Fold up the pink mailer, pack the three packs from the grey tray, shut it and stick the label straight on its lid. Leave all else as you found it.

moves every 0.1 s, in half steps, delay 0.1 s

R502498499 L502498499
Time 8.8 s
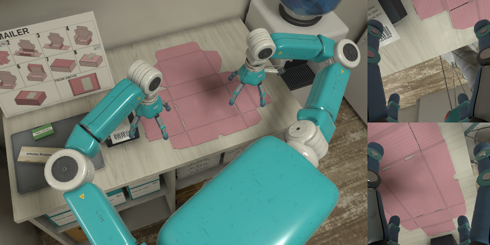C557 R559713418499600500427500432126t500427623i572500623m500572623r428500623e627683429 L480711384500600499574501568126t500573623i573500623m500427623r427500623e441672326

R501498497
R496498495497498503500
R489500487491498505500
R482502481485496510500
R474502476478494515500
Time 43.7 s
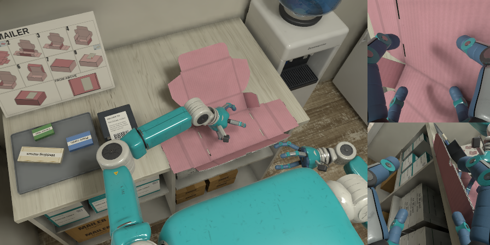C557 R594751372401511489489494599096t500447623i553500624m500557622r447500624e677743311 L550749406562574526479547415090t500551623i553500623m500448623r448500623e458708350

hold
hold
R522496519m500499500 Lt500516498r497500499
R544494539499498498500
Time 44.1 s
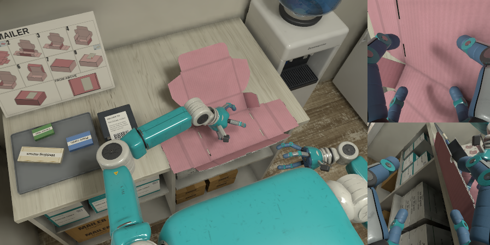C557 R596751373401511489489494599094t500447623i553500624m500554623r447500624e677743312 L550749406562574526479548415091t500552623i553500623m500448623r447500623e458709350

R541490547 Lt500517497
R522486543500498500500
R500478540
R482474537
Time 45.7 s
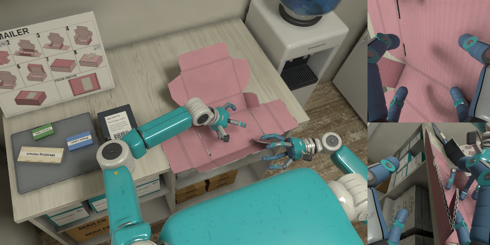C557 R581747379401512488487494599095t500447623i553500624m500555623r447500624e675746326 L550749406562574526479547415092t500553623i552500623m500448623r447500624e458708350

R555470545m500497500 Lt500492501i487500500m500512500r512500500
R567482537m500498500 Lt500495500i493500500m500506500r508500500
R576496525503500501500m500499500 Lt500505500i508500500m500492500r493500500
R575506519511498502500 Lt500509500
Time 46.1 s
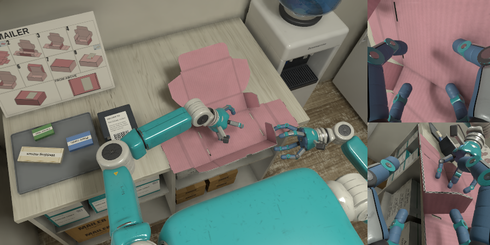C557 R595744388401512488487494599092t500447623i553500624m500552623r447500624e678742327 L550750405562575525478546414077t500546623i544500623m500456623r456500624e458709350

R561512515531496503500m500501500 Lt500511500
R544514514551494504500 Lt500511500r492500500
R535516513559494503500 Lt500512500r492500499
R533516513559494503500 Lt500512500r492500499
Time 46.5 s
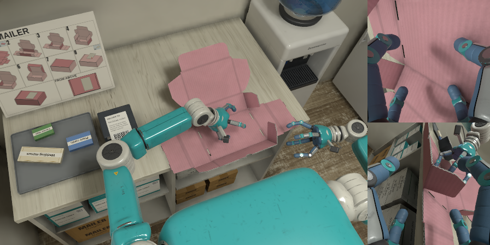C557 R606747391401513488484462591093t500447623i553500624m500553623r447500624e675746326 L550749406562574525478547415087t500548623i553500623m500448623r451500624e458709350

R535516514559492503500 Lt500513499r492500499
R532516518555494505500 Lt500513499r492500499
R516510532536496504500 Lt500514499
R500502545e493500545 Lt500514499r492500499
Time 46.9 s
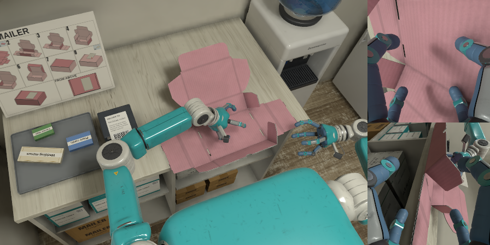C557 R612750396401513489483430570093t500447623i553500624m500553623r447500624e671750329 L550749406562574526478548415089t500550623i553500623m500447623r448500623e458709350

R496498534 Lt500515499
Lt500515498
Lt500515498
Lt500515498
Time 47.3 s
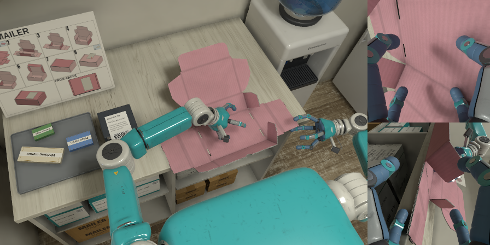C557 R612750400402513489483430569093t500447623i553500624m500553623r447500624e671749333 L550749406562574526479548415090t500551623i553500623m500447623r446500623e458709350

R498492501 Lt500515498r495500500
R495460504500496496500
R488426509501494491500 Lt500515498
R474414512502492489500 Lt500515498r496500500
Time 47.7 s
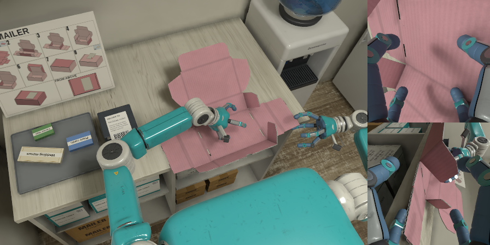C557 R611743401402517487479431569093t500447623i553500624m500553623r447500624e673746336 L550749406562574526479548415091t500552623i553500623m500447623r446500623e458708350

R460414508503492490500
R449420500503492490500r501500499 Lt500515498
R441430490502490489500
R430446479502490489500 Lr497500501
